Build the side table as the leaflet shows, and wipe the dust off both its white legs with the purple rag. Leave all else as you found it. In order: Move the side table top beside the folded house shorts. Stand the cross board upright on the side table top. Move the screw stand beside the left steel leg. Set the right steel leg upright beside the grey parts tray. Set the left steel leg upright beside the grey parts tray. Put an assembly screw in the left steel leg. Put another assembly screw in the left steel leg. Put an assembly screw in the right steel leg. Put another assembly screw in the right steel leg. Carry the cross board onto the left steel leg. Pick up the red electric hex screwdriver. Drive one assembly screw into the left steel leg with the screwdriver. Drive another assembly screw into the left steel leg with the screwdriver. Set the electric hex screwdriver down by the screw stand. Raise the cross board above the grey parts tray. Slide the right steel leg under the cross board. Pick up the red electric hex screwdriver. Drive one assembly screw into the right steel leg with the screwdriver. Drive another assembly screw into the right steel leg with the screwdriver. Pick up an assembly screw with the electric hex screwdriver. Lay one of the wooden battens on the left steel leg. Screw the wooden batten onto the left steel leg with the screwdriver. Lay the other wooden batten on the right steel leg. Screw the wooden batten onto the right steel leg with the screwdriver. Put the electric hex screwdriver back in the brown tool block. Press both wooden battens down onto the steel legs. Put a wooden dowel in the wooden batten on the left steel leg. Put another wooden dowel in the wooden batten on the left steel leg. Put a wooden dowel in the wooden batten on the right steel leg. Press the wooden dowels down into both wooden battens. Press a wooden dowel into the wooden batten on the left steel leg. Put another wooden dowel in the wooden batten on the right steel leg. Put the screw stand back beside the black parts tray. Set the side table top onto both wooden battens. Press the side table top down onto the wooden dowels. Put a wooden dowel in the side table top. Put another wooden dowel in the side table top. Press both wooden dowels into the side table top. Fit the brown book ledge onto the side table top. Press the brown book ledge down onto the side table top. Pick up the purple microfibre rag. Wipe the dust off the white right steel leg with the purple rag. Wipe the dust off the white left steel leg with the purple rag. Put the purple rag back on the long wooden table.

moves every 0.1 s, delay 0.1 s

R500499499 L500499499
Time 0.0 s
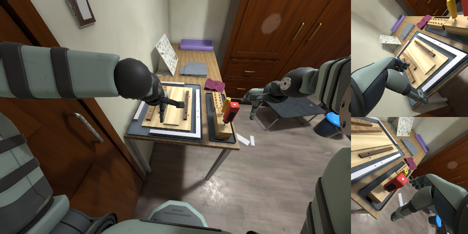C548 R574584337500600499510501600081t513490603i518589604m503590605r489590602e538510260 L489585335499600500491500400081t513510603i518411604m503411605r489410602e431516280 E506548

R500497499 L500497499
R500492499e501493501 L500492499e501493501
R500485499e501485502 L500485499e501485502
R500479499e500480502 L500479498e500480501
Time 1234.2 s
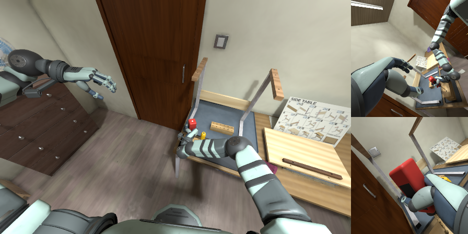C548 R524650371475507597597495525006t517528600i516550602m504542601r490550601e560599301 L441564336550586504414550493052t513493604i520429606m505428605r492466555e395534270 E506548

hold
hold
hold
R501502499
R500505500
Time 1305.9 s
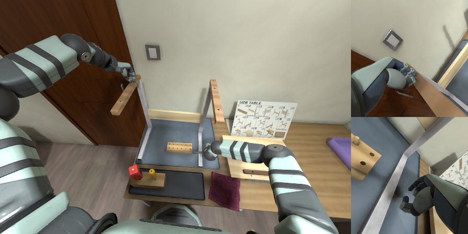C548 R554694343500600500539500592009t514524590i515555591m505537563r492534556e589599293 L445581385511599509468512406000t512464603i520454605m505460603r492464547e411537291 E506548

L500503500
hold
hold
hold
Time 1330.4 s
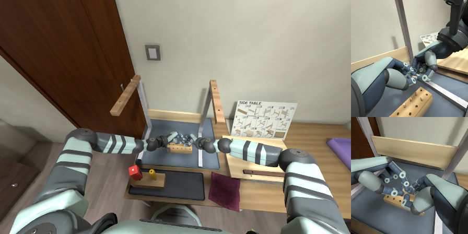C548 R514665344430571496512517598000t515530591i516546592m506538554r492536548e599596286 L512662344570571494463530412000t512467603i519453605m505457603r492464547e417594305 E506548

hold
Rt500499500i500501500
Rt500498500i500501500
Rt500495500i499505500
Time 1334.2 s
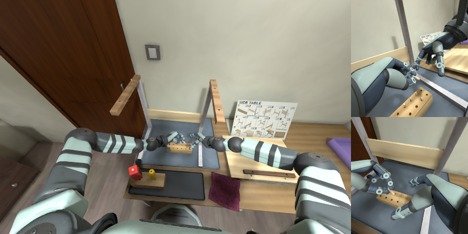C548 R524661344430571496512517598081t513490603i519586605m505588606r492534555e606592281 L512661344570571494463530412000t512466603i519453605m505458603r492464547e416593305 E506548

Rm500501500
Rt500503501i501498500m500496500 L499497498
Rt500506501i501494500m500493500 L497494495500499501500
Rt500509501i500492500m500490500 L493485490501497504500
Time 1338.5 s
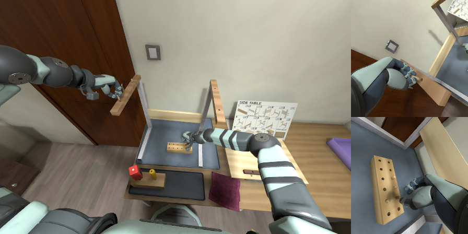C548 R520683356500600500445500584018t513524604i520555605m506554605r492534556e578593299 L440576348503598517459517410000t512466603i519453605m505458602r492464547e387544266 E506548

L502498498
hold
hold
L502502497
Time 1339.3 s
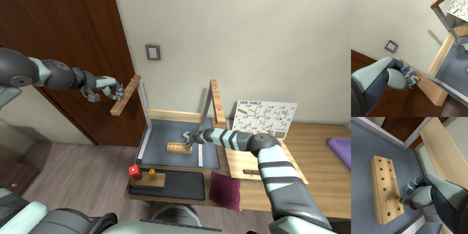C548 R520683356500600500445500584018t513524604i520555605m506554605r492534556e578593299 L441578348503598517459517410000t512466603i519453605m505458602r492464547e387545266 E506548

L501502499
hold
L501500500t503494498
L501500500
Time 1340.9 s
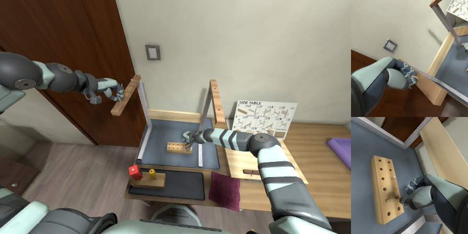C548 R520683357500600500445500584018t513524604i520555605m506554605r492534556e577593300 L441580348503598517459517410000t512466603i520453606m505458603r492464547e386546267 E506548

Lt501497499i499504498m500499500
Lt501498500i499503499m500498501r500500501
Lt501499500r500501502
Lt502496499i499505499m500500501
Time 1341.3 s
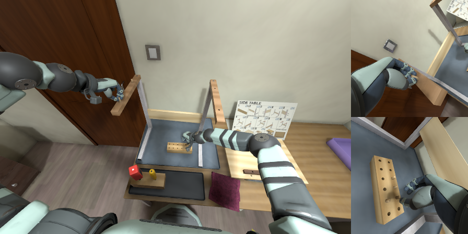C548 R520683357500600500445500584018t513524604i520555605m506554605r492534556e577593299 L441580348503598517459517410000t512467604i520453605m505456604r492464548e386546266 E506548

L501501499t502497499i499504499
Lt501498499i499503499m500499500
L500502499t501499500r500500501
Li499502499r500500502
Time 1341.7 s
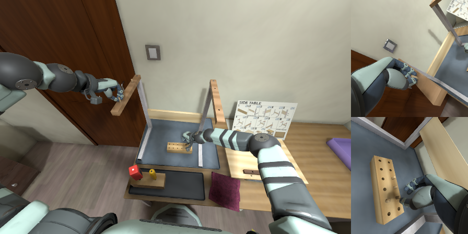C548 R520683356500600500445500584018t513524604i520555605m506554605r492534556e577593299 L441580348503598517459517410000t512467604i520453606m505456604r492465549e386546266 E506548

L501502499t501499500
Lr500500502
Lm500499501
L500500498r500501502
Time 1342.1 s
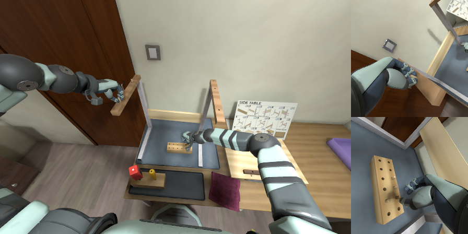C548 R520683356500600500445500584018t513524604i520555605m506554605r492534556e577593299 L441581348503598517459517410001t512468604i520453605m505455604r492465552e386546266 E506548

hold
Lt501499500
hold
hold
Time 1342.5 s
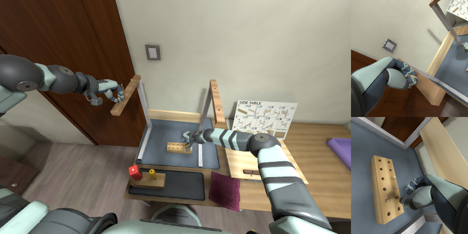C548 R520683356500600500445500584018t513524604i520555605m506554605r492534556e577593299 L441581348503598517459517410002t513468605i520453605m505454605r492466553e386546266 E506548

Li500501500
Lt499500500i500501500
Lt500501500i500499500m500499500
hold
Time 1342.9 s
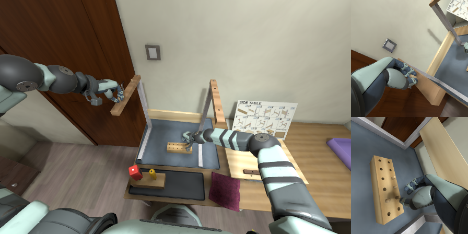C548 R520683356500600500445500584018t513524604i520555605m506554605r492534556e577593299 L441581348503598517459517410003t512468605i520452606m505454605r492466553e386546266 E506548

Lt500502500i500499500m500498500
Li500499500m500498500
Lt500507500i500495500m500494500
Lt500510500i500494499m500493500r500500501
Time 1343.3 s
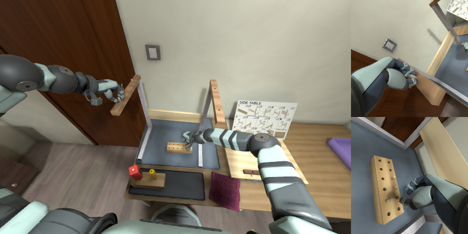C548 R520683356500600500445500584018t513524604i520555605m506554605r492534556e577593299 L441581348503598517459517410007t513470604i520450606m505451605r492466553e386546266 E506548

Lt500510500r500500502
Lt500509500i500498500
hold
hold
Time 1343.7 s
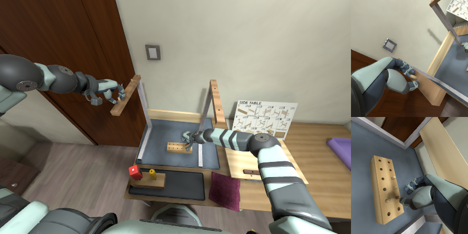C548 R520683356500600500445500584018t513524604i520555605m506554605r492534556e577593299 L441581348503598517459517410019t513477604i520445605m505446605r492466555e386546266 E506548

hold
Lt500503501
hold
Lt499502501
Lt499502501
hold
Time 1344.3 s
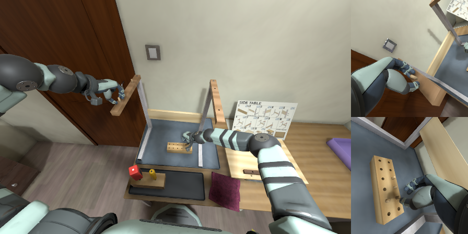C548 R520683356500600500445500584018t513524604i520555605m506554605r492534556e577593299 L441581348503598517459517410020t513478604i520445605m505445605r492466555e386546266 E506548

Lt500501501
hold
hold
hold
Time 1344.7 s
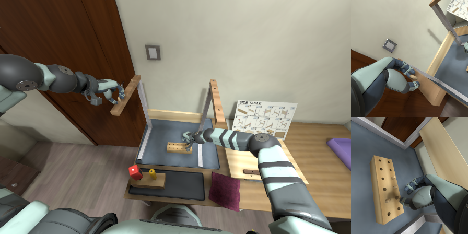C548 R520683356500600500445500584018t513524604i520555605m506554605r492534556e577593299 L441581348503598517459517410019t513477605i520445605m505445605r492466555e386546266 E506548

R501505499 L501499499t500501501
R501511498 L501497499
R501512498 L501493499
R500509499 L501489498t499500500
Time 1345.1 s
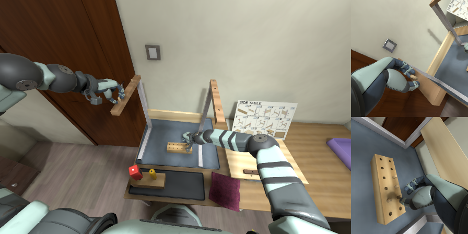C548 R520687356500600500445500584018t513524604i520555605m506554605r492534556e576595299 L441580348503599517459517410020t513478605i520445605m505445605r492466555e387545266 E506548

R500508498 L502485498t500498499
R501508498 L502484498
L501485498
L501487499
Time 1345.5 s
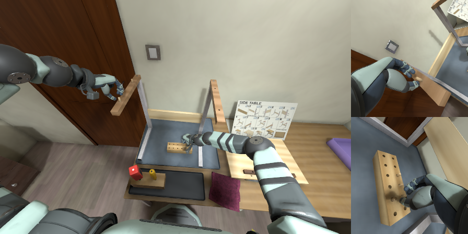C548 R520690356500600500445500584018t513524604i520555605m506554605r492534556e575597299 L441574348503598517459517410018t513476605i520445605m505445605r492466555e388542266 E506548

L501490499
L501494498
hold
hold
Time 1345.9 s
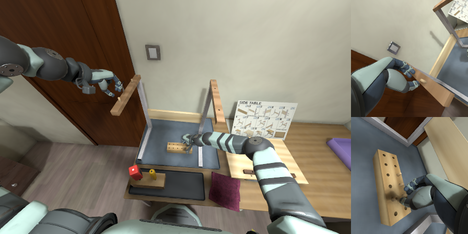C548 R520690356500600500445500584018t513524604i520555605m506554605r492534556e575597299 L441571348503598517459517410018t513476605i520445605m505445605r492466555e389541266 E506548

hold
R501500499t500504500i500496500m500496500
Rt500505500i500495500m500495500
Rt500505500i500494500m500495500
Rt500505500i500495500m500495500
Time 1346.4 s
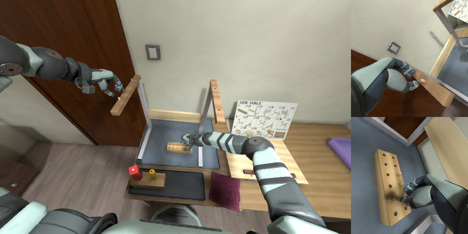C548 R520691356500600500445500584009t513528605i520550606m506550605r492534556e575597299 L441571348503598517459517410018t513476605i520445605m505445605r492466555e389541266 E506548

Rt500502499i500498499m500498499
Rt500507498i499496499m500496499r500500498
Rt499500500i500499500m499500500r500500499
Rt500503500i500498500m500498500
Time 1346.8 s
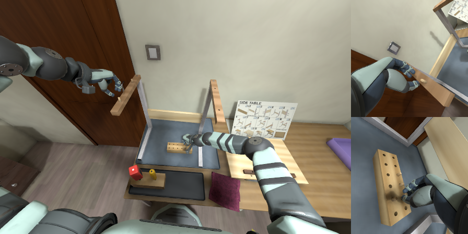C548 R520691356500600500445500584002t513532604i520547605m505547605r492534555e575597299 L441571348503598517459517410018t513476605i520445605m505445605r492466555e389541266 E506548

Rt501507498i499496498m500496498r500500498
Rt501510496i499495498m500495497
Rm499496498r500500498
Ri499495499r500500498
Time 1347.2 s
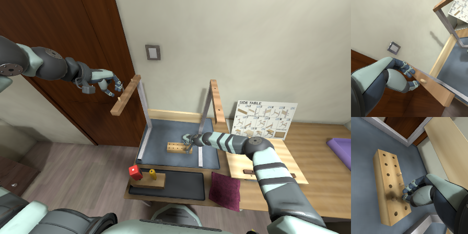C548 R520691356500600500445500584000t513534603i520546605m505545604r492534553e575597299 L441571348503598517459517410018t513476605i520445605m505445605r492466555e389541266 E506548

Rm500496499r500500498
Rt501507498r500500498
R501499499r500500498
hold
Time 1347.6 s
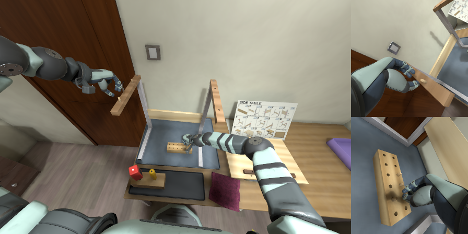C548 R520691356500600500445500584000t513535603i520546606m505543604r492534550e575597299 L441571348503598517459517410018t513476605i520445605m505445605r492466555e389541266 E506548

Rt501506498r500501498
Rt500503499i499496499m500499500
R501498499t500501500i499497499m500501500
R501496499i499498499
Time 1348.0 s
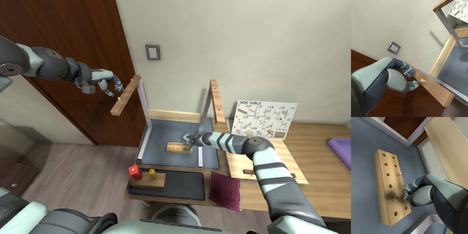C548 R520690356500600500445500584000t513534604i520547606m505543604r492535549e575597299 L441571348503598517459517410018t513476605i520445605m505445605r492466555e389541266 E506548

R501493499t500501500m500501500r500500502
R501489499t500501500i500498499m500501501
R500486499t500499500r500500503e505495500
R500484499
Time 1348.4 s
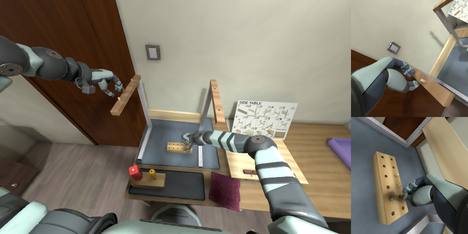C548 R520686356500600500445500584000t513533604i520547605m505544605r492535551e577595299 L441571348503598517459517410018t513476605i520445605m505445605r492466555e389541266 E506548

R501484498r500499502
R501486499500501500500r500499502
R500491499t500502500i499499500m500501500
R500495499t500503500
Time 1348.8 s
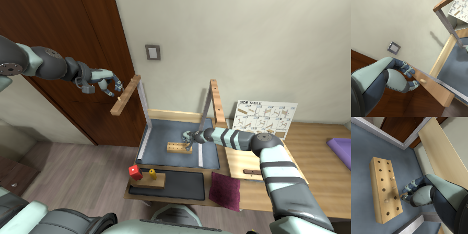C548 R520681356500600500446500584000t513533604i520547605m505544605r492534553e579591299 L441571348503598517459517410018t513476605i520445605m505445605r492466555e389541266 E506548

R501498499t500503499i499497499m500499500r500501499
Rt500502499
Rt500501500
Rm500501500
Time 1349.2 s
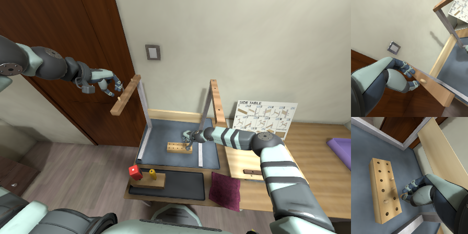C548 R520680356500600500446500584000t513533604i520546605m505543605r492535552e579591299 L441571348503598517459517410018t513476605i520445605m505445605r492466555e389541266 E506548

Rt500501500
Ri500498500r500499501
Rt500500499
hold
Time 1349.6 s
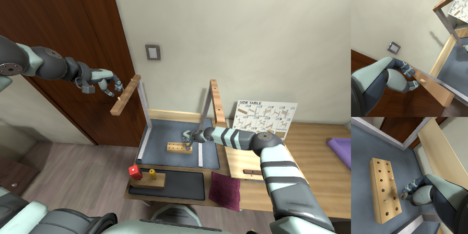C548 R520680356500600500446500584000t513533604i521547606m505544604r492534553e579591299 L441571348503598517459517410018t513476605i520445605m505445605r492466555e389541266 E506548

Rr500500501 Lt504499500i500496500m500499500
Rt500501500 Lt523488497i502479500m500490503r500501506
Lt539473487i502458494m500462502r499494528
Lt538459474i502447482m499446494r496459545
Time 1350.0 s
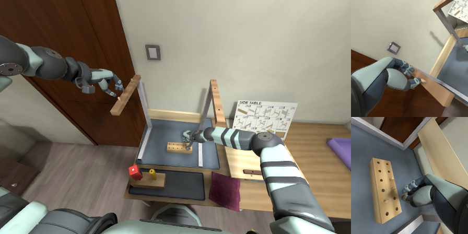C548 R520680356500600500446500584000t513533604i521546606m505544604r492534554e579591299 L441571348503598517459517410026t536466602i522424606m505431609r491468565e389541266 E506548

Lt517453464i500460480m498443480r495421527
Lt497461469m498465482r495423500
Lt492478481i500492492m499484488
Lt496493494i499500500m500497497r499486489
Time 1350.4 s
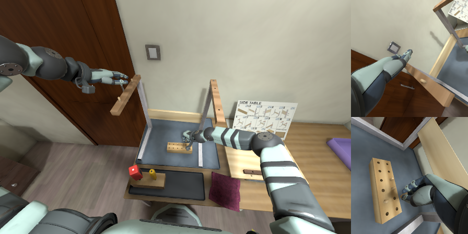C548 R520680356500600500446500584000t513533604i521546606m505544604r492534554e579591299 L441571348503598517459517410024t553417564i522384586m504376591r486386589e389541266 E506548

Lt498505504i495516513m500518511r500503502
Lt494518511i492543522m500558513r501537514
Lt484529510i493566517m501581486r504573499
Lt474536501i497555507m502564463r505572467
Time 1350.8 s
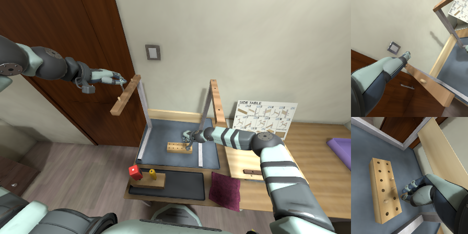C548 R520680356500600500446500584000t513533604i521546606m505544604r492534554e579591299 L441571348503598517459517410000t543431574i514424607m503434602r487424601e389541266 E506548

Lt476530494m502529464r505543459
Lt484518495i501511498
Lt492509497i500504499m500502494
Lm500501495r500500495
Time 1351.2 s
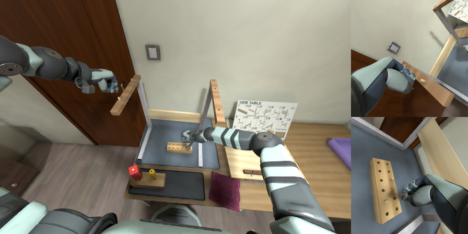C548 R520680356500600500446500584000t513533604i521546606m505544604r492534554e579591299 L441571348503598517459517410000t520460569i514455606m505463566r492467560e389541266 E506548

R503497499 L501501499502500497500t498503498i500505499r500500496
R506494498501499501500 L500504498504500492500r500499497
R515487497501499502500 L499506497506500489500t499501499
R527476497501498502500 L499506497507500488500r500500499
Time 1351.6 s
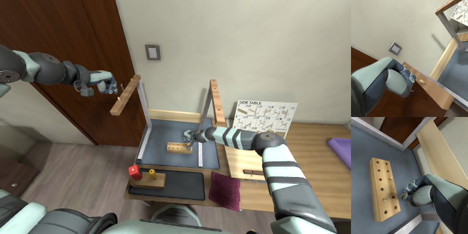C548 R521679356499600500445499584000t513533604i521546606m505544604r492534554e580590299 L441572348511597521461524411000t518463567i515460604m505464562r492466556e386545264 E506548

R536467497502497503500 L501504497505500491500
R541464495502497504500 L502501498502500496500
R544462495502497504500e539479476
R544462496501497504500e535482475
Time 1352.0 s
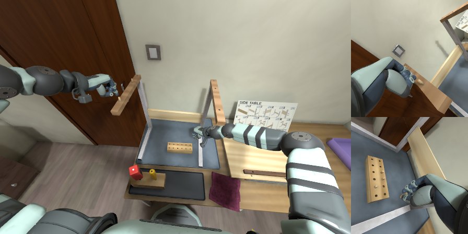C548 R537665355495600503442494581000t513533604i521546606m505544604r492534554e595581293 L441574348521594526464533413000t518463567i515461604m505464562r492466555e382554262 E506548

R541460496501497504500
R536458497502497503500
R531455497501498502500
R524450498501499501500
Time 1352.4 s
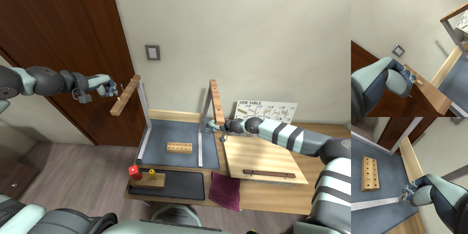C548 R554647354489599505439489579000t513533604i521546606m505544604r492534554e609572281 L441574348521594526464533412000t518463567i515461604m505464562r492466555e381554262 E506548

R519447500
R517446500501500500500e506479486
R517445500e505482487
R516445500501501500500
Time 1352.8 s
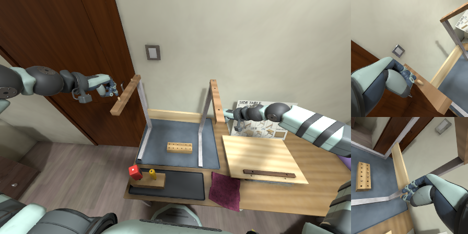C548 R562624354489599507439487578000t513533604i521546606m505544604r492534554e614562273 L441574348521594526464532412000t518463567i515461604m505464562r492466555e381554262 E506548

R516445500
R516445499
R516445500501500500500
R516445500
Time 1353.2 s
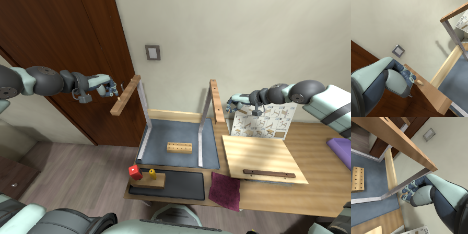C548 R570597355489599509440486578000t513533604i521546606m505544604r492534554e614551267 L441574348521594526464532412000t518463567i515461604m505464562r492466555e381554262 E506548

R516445500501500500500
R516445500
R512450501501501499500
R506456504e481480508
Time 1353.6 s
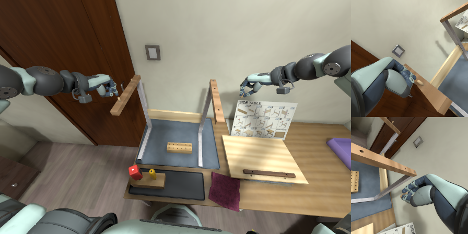C548 R577574356489599510440485579000t513533604i521546606m505544604r492534554e609540266 L441574348521594526464532412000t518463567i515461604m505464562r492466555e381554262 E506548

R492468510500502499500e477484516
R473485519499503498500
R460499525499503498500
R454505528499503498500
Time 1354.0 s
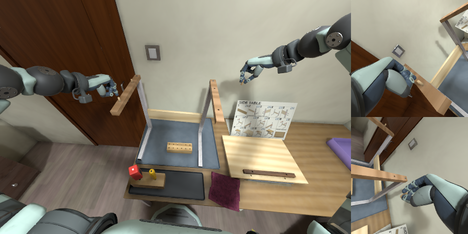C548 R567566363491599510442487581000t513533604i521546606m505544604r492534554e598535274 L441574348521594526464533412000t518463567i515461604m505464562r492466555e381554262 E506548

R456508525499503498500
R462511521499503498500
R473514514500502499500
R488517506
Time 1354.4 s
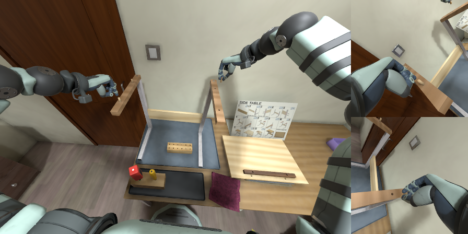C548 R551571373495600508445490583000t513533604i521546606m505544604r492534554e586535283 L441574348521594526464532412000t518463567i515461604m505464562r492466555e382554261 E506548

R498516500500501500500
R502510499
R501505499
R500502498
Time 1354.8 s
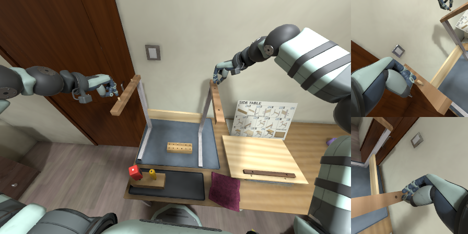C548 R550576374495600508446490584000t513533604i521546606m505544604r492534554e586537285 L441574348521594526464533413000t518463567i515461604m505464562r492466555e381554261 E506548

hold
hold
hold
hold
hold
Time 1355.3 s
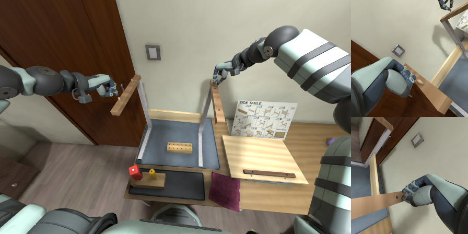C548 R550576374495600508446490584000t513533604i521546606m505544604r492534554e587537285 L441574348521594526464533412000t518463567i515461604m505464562r492466555e382554261 E506548

hold
hold
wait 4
R500501495
R499503492
